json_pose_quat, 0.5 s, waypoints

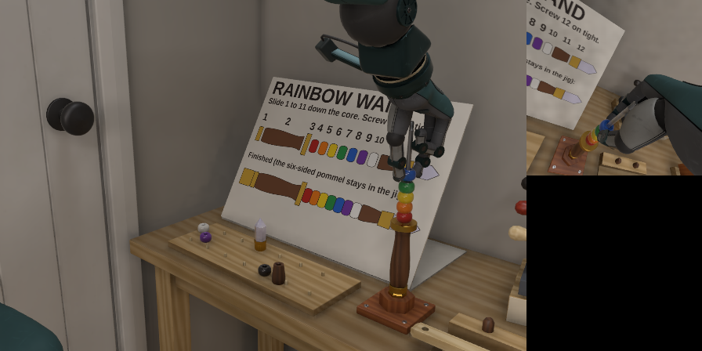R 606 -268 213, 10 12 -99, 77 -64 0, 7, tips 16 31 124, 16 61 126, 7 44 66. Camera -128 -325 434, 90 32 -31, 33 -94 0
{"arm": {"position": [0.606, -0.268, 0.213], "rotation": [0.033, -0.904, -0.421, -0.071], "gripper": 0.007, "thumb": [0.016, 0.031, 0.124], "index": [0.016, 0.061, 0.126], "middle": [0.007, 0.044, 0.066]}}

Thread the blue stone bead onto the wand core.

{"arm": {"position": [0.606, -0.268, 0.210], "rotation": [0.033, -0.903, -0.422, -0.071], "gripper": 0.000, "thumb": [0.016, 0.037, 0.123], "index": [0.017, 0.055, 0.124], "middle": [0.006, 0.044, 0.067]}}
